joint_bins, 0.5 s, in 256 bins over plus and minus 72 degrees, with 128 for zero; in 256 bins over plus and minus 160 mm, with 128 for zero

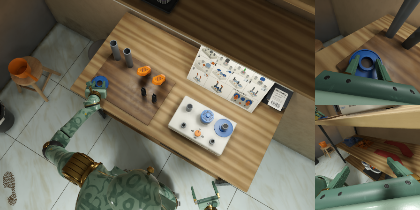R joints -25 20 4 84 132 -53 72, 287 -258 702, 68 63 -37, 70 -71 5, 110. L joints -4 45 -2 96 11 -49 -108, 478 538 832, 72 41 -56, 50 -87 0, 46. Torso joints 355. Base. Camera 144 -47 2266, 26 15 -95, 51 -86 0

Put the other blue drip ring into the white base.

128 128 128 128 128 128 128 255 128 132 128 149 142 112 124 83 128 128 128 128
